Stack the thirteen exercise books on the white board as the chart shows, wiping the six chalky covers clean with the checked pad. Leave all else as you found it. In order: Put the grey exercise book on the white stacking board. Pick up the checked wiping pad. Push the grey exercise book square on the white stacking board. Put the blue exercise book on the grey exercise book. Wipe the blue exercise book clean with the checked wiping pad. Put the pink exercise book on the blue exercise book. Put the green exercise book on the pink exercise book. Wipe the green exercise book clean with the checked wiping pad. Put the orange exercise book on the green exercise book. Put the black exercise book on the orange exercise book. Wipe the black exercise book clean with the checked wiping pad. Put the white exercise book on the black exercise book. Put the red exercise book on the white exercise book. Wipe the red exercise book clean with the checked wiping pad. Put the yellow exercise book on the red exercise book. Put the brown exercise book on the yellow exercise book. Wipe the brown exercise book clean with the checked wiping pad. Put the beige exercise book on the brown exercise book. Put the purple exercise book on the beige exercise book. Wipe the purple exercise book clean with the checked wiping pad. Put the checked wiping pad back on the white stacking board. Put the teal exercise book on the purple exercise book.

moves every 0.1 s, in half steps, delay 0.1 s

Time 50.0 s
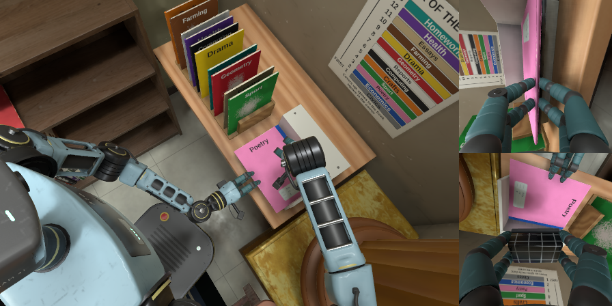C572 R554677303522594526425500566067t519458632i519542632m481541632r481458632e553621209 L529729300581525553479597486003t519511631i519491631m481492630r481511631e421689300

Lt500506499i500492500m500492500r500506499
Lt500505500m500492501r500505500
Lm500495501
L495500496t500501501m500498501
L479500485
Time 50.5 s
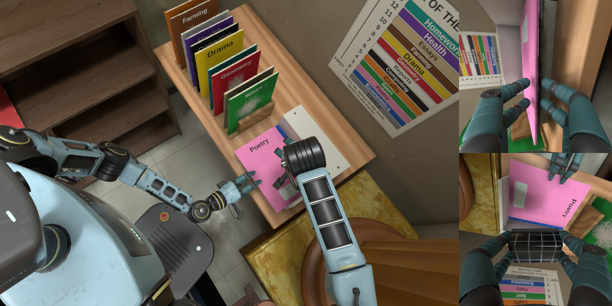C572 R554677303522594526425500566067t519458632i519542632m481541632r481458632e553621209 L529730300581526553478597486017t519517630i519484631m481483630r481516631e421689300

L465498472
L469482465500502500500
L487468469500504500500
L516468488
L537482507
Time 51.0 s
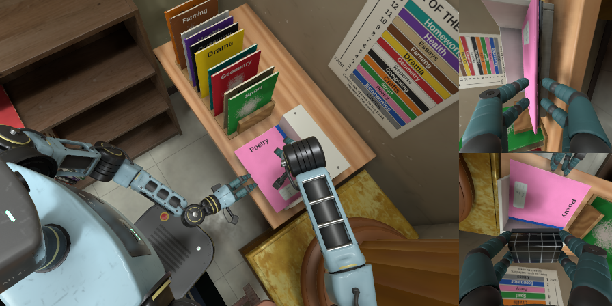C572 R554677303522594526425500566067t519458632i519542632m481541632r481458632e553621209 L525726296582526552478597486018t519517631i519483631m481483631r481517631e417690301

L547494519
L542500519e532484512
L529500513
hold
hold
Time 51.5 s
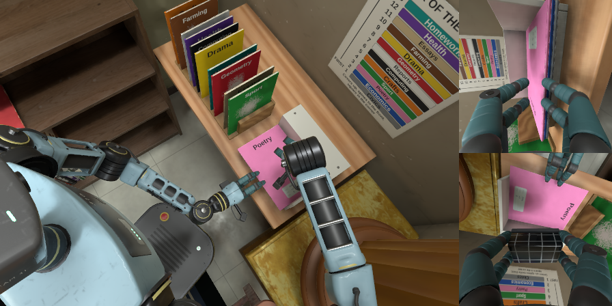C572 R554677303522594526425500566067t519458632i519542632m481541632r481458632e553621209 L532725299582526551478597486018t519517631i519483631m481483631r481517631e422689301

Lr500500501
Lr500499501
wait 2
L495502494
L486500490503502499500t500498499i500503500m500503500r500497500
L472494489504502499500t500495498i500505498m500505498r500494498
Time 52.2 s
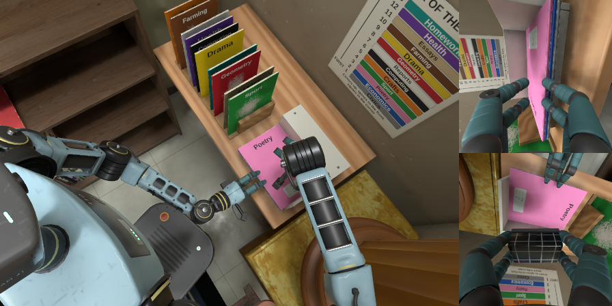C572 R554677303522594526425500566067t519458632i519542632m481541632r481458632e553621209 L532724298582526551478597486018t519517631i519483631m481483631r481517631e422689301

L457488497508500500500t500491497i500512496m500513496r500487495
L447480517515500505500t500488495i500517493m500518492r500482492
L439474542523500507500t500501501i500499501m500500501r500500501
L433470567532502510500t500506503i500493504m500492504r500508504e436488579
L431464590538504514500m500492503e429478593
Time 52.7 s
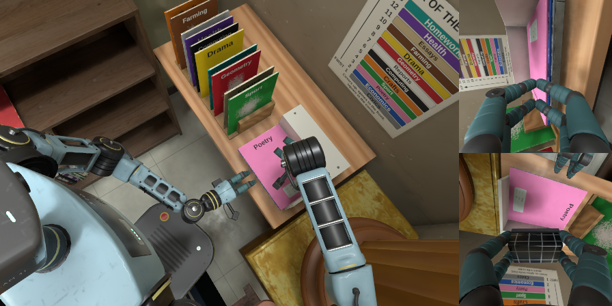C572 R554677303522594526425500566067t519458632i519542632m481541632r481458632e553621209 L524722300582524552476597493000t519508628i519494627m481493628r481507628e415690305

L427462601541506515500m500495502r500505502e423466600
L428462603543508517500e422458597
L436466591543508517500i500499500r500501500
L450470575545506518500
L465478552545506518500
